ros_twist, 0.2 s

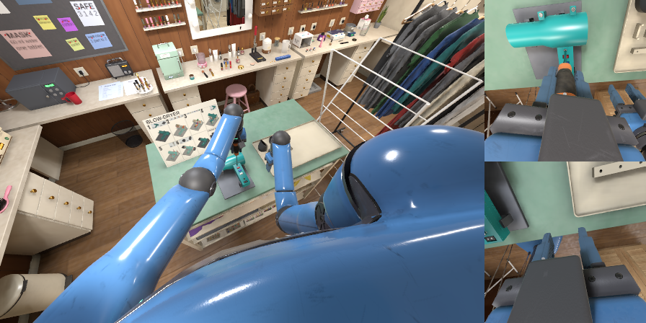R 440 -370 122, 0 0 -100, 0 -100 0, 42. L 562 -213 220, -1 0 -100, -27 -96 1, 30. Base. Camera 93 -30 861, 51 -23 -83, -42 -91 0

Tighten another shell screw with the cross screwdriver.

right_twist: {linear: {x: 0.000, y: 0.000, z: 0.000}, angular: {x: 0.00, y: 0.00, z: 0.00}}
right_gripper: {position: 0.042}
left_twist: {linear: {x: -0.001, y: -0.005, z: 0.003}, angular: {x: -0.01, y: 0.00, z: -2.04}}
left_gripper: {position: 0.000}
cmd_vel: {linear: {x: 0.000, y: 0.000}, angular: {z: 0.00}}
